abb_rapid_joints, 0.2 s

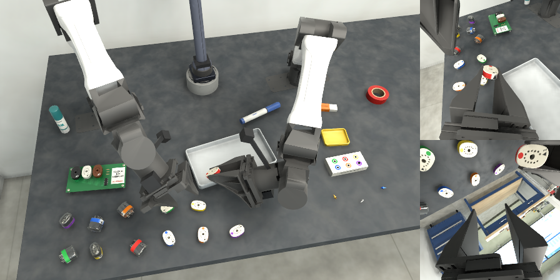R joints 13 2 111 26 73 23, 437 -149 129, 56 42 -71, -8 89 46, 51. L joints 28 38 89 29 28 95, 390 -71 113, -25 -87 -43, -85 41 -34, 23. Camera 788 -183 820, -56 15 -81, 26 97 -1
T_ROB_R: MoveAbsJ [12.5,1.6,111.1,25.5,73.3,23.1], vmax, fine, tool0;
T_ROB_R: g_MoveTo 51.1;
T_ROB_L: MoveAbsJ [28.2,37.7,88.6,29.2,28.1,95.3], vmax, fine, tool0;
T_ROB_L: g_MoveTo 23.3;

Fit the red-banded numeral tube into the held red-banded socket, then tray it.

T_ROB_R: MoveAbsJ [10.0,5.9,105.8,31.4,71.5,12.9], vmax, fine, tool0;
T_ROB_L: MoveAbsJ [29.6,37.9,87.5,33.0,26.7,85.7], vmax, fine, tool0;
T_ROB_L: g_MoveTo 13.3;
